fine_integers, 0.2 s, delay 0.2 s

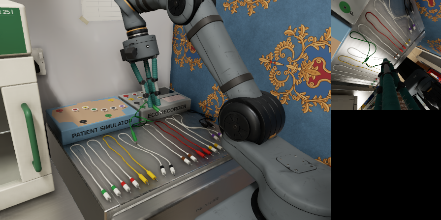R 545 -34 144, -33 -9 -94, -11 -98 14, 13. Camera -55 392 451, 72 -56 -41, -60 -80 5
54511,-3352,14397,29780,-2063,-4902,1256

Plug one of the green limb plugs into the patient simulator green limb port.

50801,-2240,13729,27509,-2517,-8512,0
